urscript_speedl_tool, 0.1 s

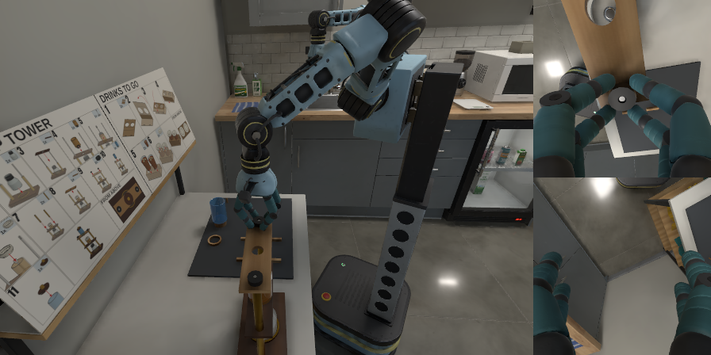R 209 241 1275, 0 100 0, -55 0 -84, 112, tips 19 -66 131, 19 66 131, -19 66 131, -19 -66 131. L -32 405 506, 0 100 -1, -97 0 25, 13, tips 19 15 131, 19 -14 131, -19 -14 131, -19 14 131. Base. Camera 719, -2 50 86, 100 3 0

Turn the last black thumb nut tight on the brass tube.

speedl(in_tool([0.000, 0.000, 0.000, 0.00, 0.00, 0.00]), a=5) # right
rq_move(0) # right
set_thumb([0.000, 0.000, 0.000]) # right
set_index([0.000, 0.000, 0.000]) # right
set_middle([0.000, 0.000, 0.000]) # right
set_ring([0.000, 0.000, 0.000]) # right
speedl(in_tool([0.000, 0.000, 0.000, -0.04, 0.00, 0.17]), a=5) # left
rq_move(244) # left
set_thumb([0.000, -0.020, 0.000]) # left
set_index([0.000, 0.026, 0.000]) # left
set_middle([0.000, 0.020, 0.000]) # left
set_ring([0.000, -0.020, 0.000]) # left
set_base([0.000, 0.000, 0.00])
